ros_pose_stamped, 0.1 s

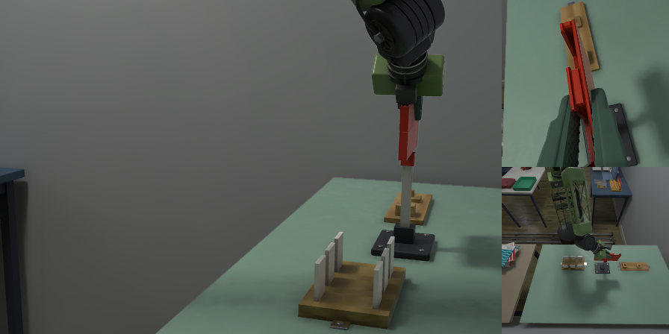R 1067 165 237, 22 70 -68, 95 -30 0, 13. Base. Camera 824 -1015 365, -4 98 -18, 100 4 0
pose: {position: {x: 1.0666, y: 0.1650, z: 0.2371}, orientation: {x: -0.739, y: -0.543, z: -0.319, w: 0.237}}
gripper: {position: 0.0129}
base: {forward: 0.0000, left: 0.0000, turn_left: 0.000}

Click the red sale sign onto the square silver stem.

pose: {position: {x: 1.0666, y: 0.1640, z: 0.2392}, orientation: {x: -0.741, y: -0.544, z: -0.318, w: 0.234}}
gripper: {position: 0.0000}
base: {forward: -0.0001, left: -0.0001, turn_left: 0.000}
